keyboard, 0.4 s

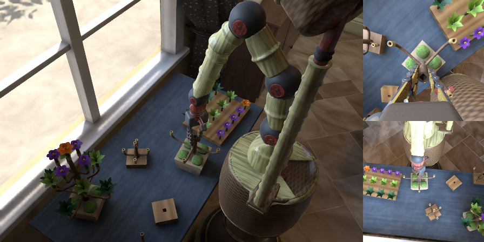R 93 1188 938, 0 100 0, 94 0 35, 26. Base. Camera 1390, 2 75 66, 100 -3 0

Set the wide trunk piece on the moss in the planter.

> f13 x26
